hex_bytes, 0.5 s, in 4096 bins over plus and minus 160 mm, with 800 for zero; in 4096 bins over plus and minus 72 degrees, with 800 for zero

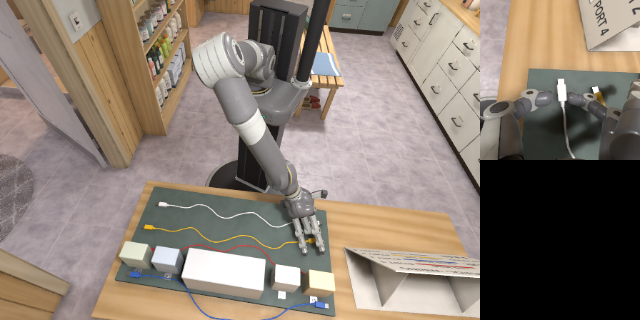R 311 862 409, 57 80 -19, -19 -10 -98, 24, tips 0 -25 157, 30 124 157, 0 23 160, -30 125 157. Base. Camera 886, 3 78 63, 100 -4 0

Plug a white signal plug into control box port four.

8907DD69A7A18877E1D728008008008008008008008008008007FC803800800800
